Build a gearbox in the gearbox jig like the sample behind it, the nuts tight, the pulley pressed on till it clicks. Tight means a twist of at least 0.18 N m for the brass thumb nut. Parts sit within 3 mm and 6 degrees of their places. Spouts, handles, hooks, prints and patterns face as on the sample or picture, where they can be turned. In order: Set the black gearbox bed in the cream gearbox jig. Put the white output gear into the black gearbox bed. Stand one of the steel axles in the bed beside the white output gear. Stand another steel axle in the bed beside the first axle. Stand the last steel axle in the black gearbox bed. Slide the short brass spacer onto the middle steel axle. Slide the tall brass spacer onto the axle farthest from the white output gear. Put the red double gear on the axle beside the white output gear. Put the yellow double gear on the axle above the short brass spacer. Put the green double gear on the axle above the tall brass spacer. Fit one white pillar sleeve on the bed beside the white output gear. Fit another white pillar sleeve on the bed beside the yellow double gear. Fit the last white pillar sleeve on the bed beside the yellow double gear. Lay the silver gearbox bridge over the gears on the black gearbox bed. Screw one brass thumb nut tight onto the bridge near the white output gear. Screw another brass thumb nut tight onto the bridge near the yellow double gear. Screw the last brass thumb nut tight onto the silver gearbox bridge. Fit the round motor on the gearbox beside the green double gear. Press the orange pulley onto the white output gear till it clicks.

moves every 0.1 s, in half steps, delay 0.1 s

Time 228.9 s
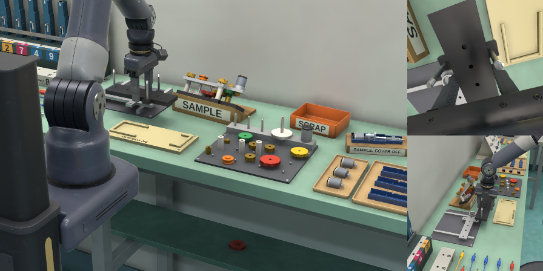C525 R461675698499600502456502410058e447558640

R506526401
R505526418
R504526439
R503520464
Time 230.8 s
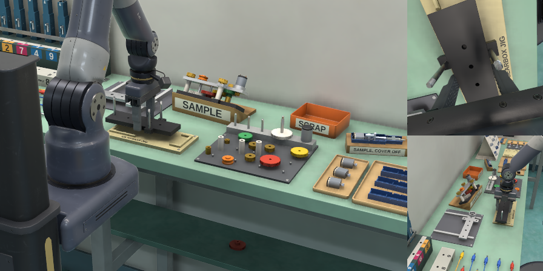C525 R465684674499600501456501410058e450554632

R524504475
R514504484
R506500492
hold
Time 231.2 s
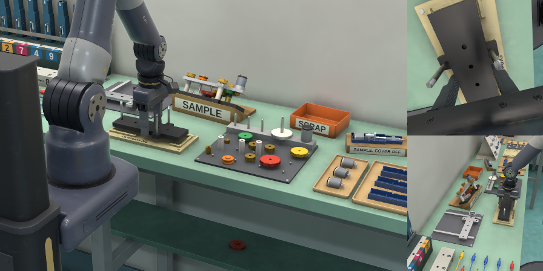C525 R470685669499600501455501410058e452554630

hold
hold
R500500500
R499504498
R499506498
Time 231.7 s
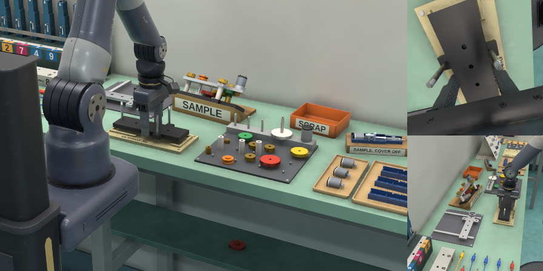C525 R470686669499600501456501410058e452554630

R501506498
R502506499
R500508500
R499508498
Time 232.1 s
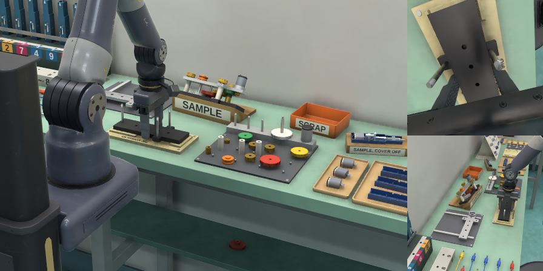C525 R470688668499600501455501411058e453554632

R499504498
hold
hold
R499498498
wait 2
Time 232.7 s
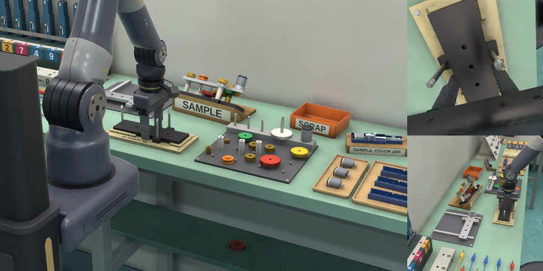C525 R470688668499600501455501410058e454555633

hold
R500500500500500500510
R500500500500500500508
hold
hold
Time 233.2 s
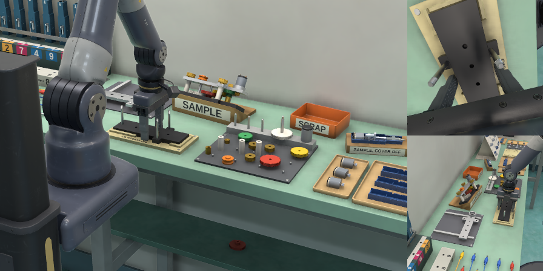C525 R470688669499600501456501410066e454555633

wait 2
R499478498
R501454498
R506428498
R516414498
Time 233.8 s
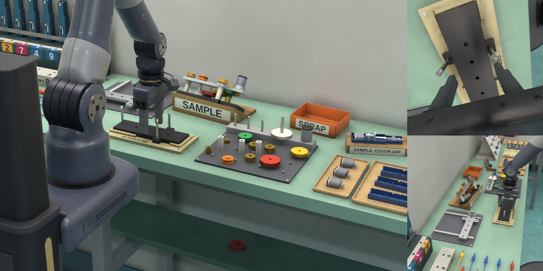C525 R470682668499600501455501410066e451553628

R546424496
R579446493
R597468492
R603478491500500500460
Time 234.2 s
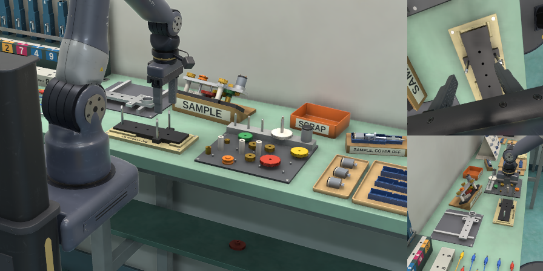C525 R482667668499600501456501410066e449549618

R605484490500500500460
R603488491499500498460
R605492490499500498468
R605496490
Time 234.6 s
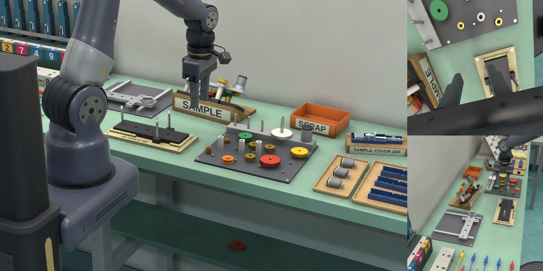C525 R505664666499600502456501410041e458551619

R606498492
R606498492
R601500491
R603504491
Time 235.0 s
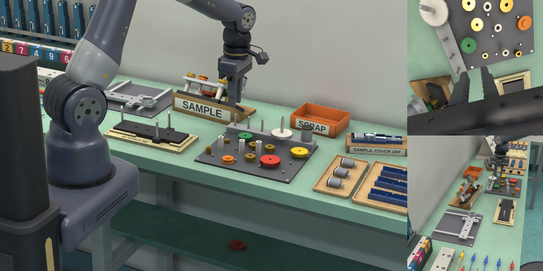C525 R528663665499600502456501410022e471557622

R605508490
R599510492
R583512492
R561514494
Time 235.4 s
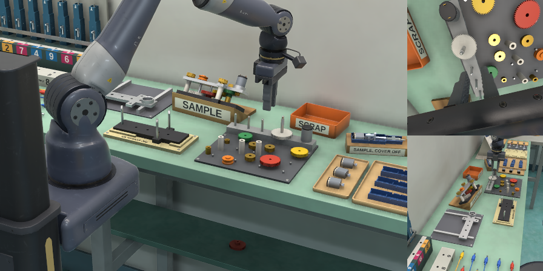C525 R550665663499600502456501410022e485566624

R536512496
R518510497
hold
hold
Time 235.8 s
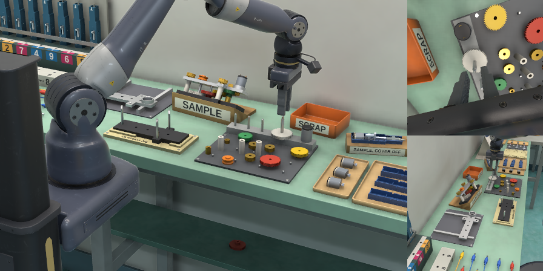C525 R558668663499600502456501410022e492571625

hold
R498500501
hold
R499506498
R499512496
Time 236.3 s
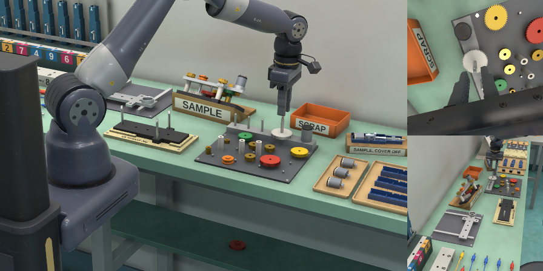C525 R558668663499600502456501410022e492571626

R497528497
R498542499
R498548499
R499544498
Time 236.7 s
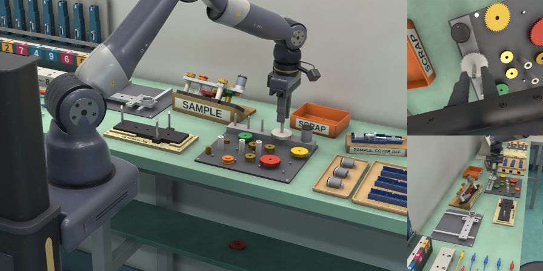C525 R557674662499600502456501410022e493574626

R500528500
R498510501
R498500499
hold
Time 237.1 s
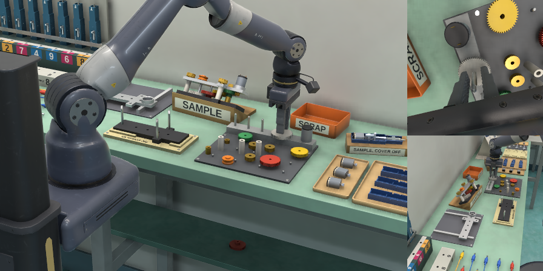C525 R557681663499600502456501410022e496576628

hold
R500498500500500500478
hold
hold
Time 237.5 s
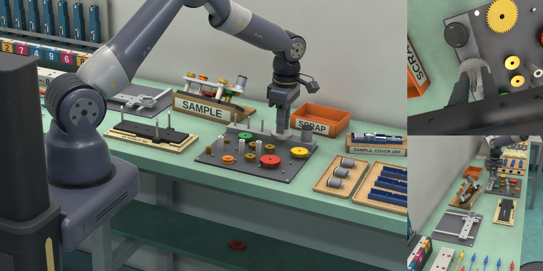C525 R558681663499600502456501410022e496576627

hold
hold
hold
hold
hold
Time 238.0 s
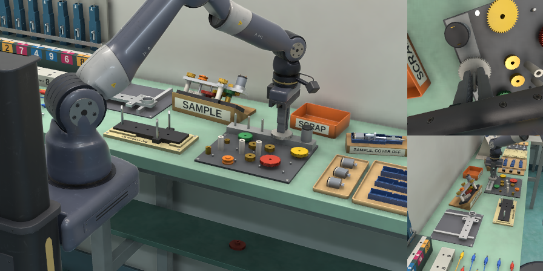C525 R558681663500600502456501410008e496576628

hold
hold
R497478497
R491454498
R467434501
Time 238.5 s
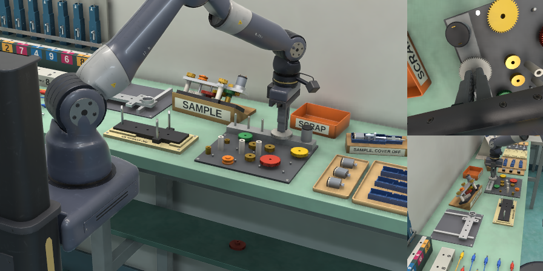C525 R558679663500600502456501410007e495576627

R441430506
R419442507
R406454511
R399466511
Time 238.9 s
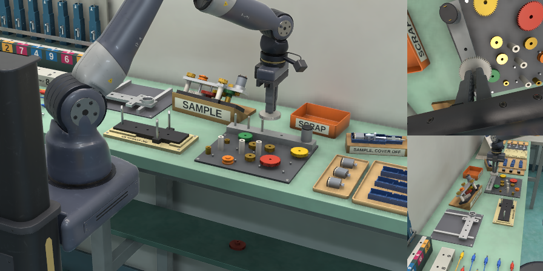C525 R546666664500600502456501410007e484565625

R397474511
R399480511
R397484511
R395488512
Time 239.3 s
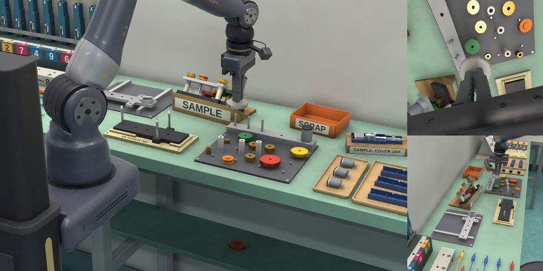C525 R524660666500600501456501410007e469556621

R395492512
R395496512
R395500510
R395506510
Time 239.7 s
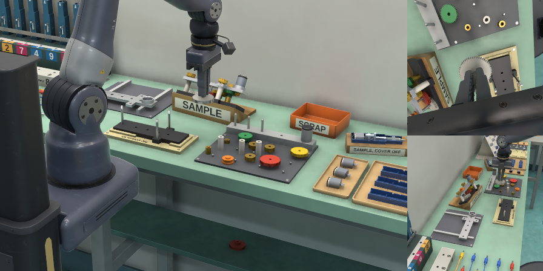C525 R502659669500600501456501410007e456550618

R397510511
R398516513
R402524512
R406538511
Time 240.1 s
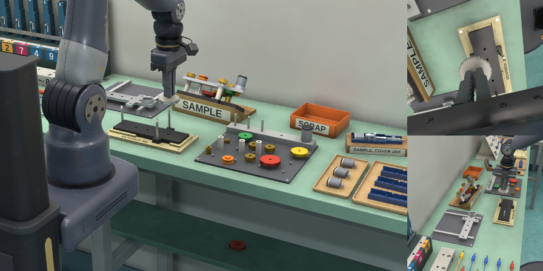C525 R479661671500600501456501410007e447548615

R415548509
R438552507
R464548504
R484538502
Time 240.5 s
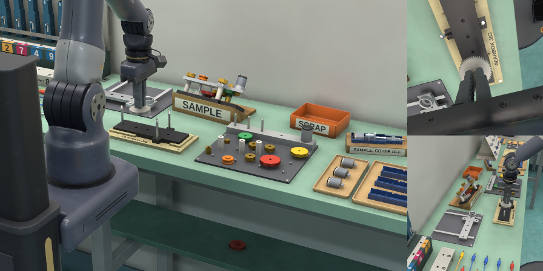C525 R461671673500600501456501410007e443549620

R496522501
R499508498
R501502498
hold
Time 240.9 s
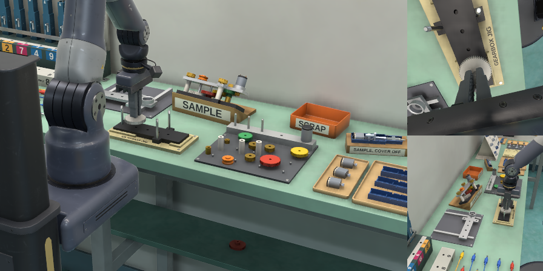C525 R459676673499600501455501410007e444550624

hold
hold
R502502499
R502508501
R503510503
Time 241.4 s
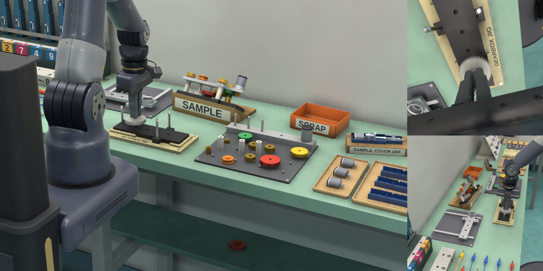C525 R459677673499600501455501410007e444550625

R501508502
R500506500
R499506498
R501506498
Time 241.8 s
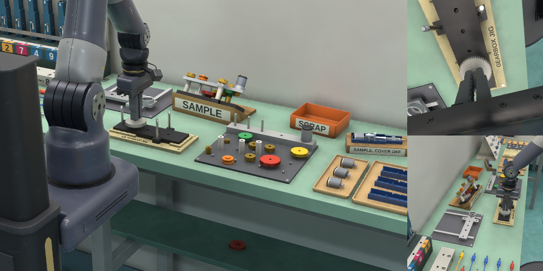C525 R459679674499600501455501410007e445551627

R501508498
R499510498
R500508500
R502506499
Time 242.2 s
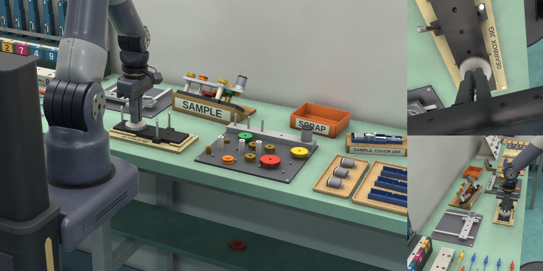C525 R459681674499600501455501410007e446552629

R502504499
hold
R499502498
R499502498502498499500
hold
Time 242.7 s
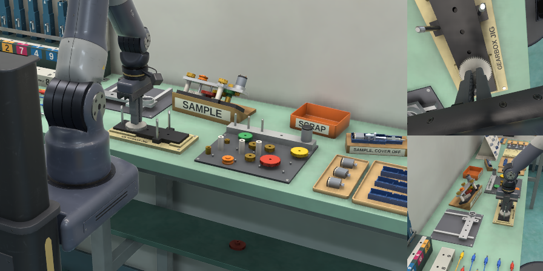C525 R459682674499600501456501410007e446552629

hold
R500500500
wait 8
R500500500500500500511
hold
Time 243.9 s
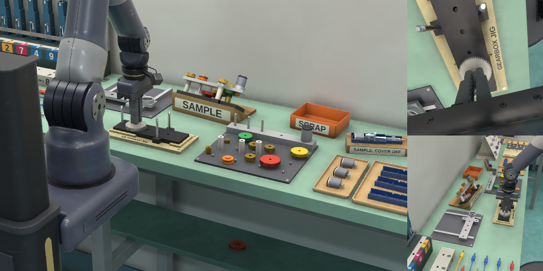C525 R459682674499600501456501410008e446552629

hold
R501498498
hold
hold
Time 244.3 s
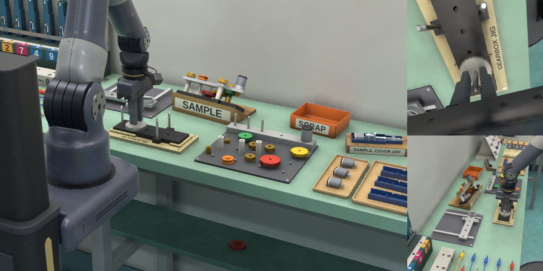C525 R459681674499600501456501410018e446552629

R499478498
R501454498
R510428497
R525418499
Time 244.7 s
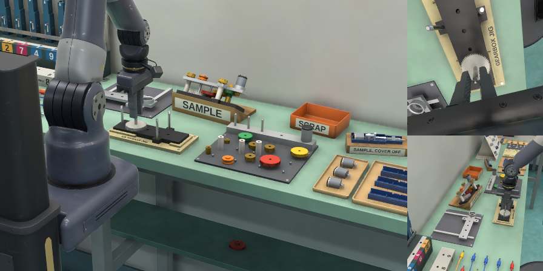C525 R460675674499600501456501410018e445550625

R558436501
R590468503
R607490504
R611500503499500498503
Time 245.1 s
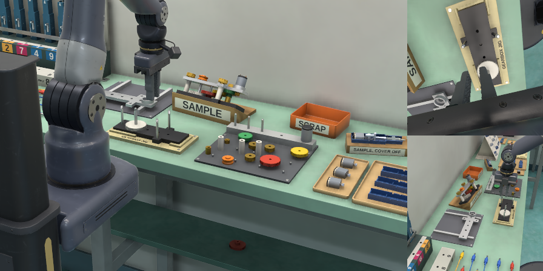C525 R474664674499600502456501410018e445548617

R611506503
R609512504
R609514504
R608516502
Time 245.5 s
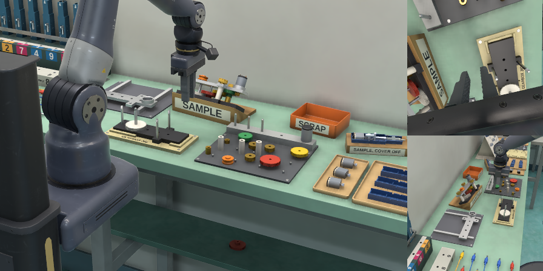C525 R497665676499600502456501410021e456552623

R606520502
R602524503
R586526504
R563524502
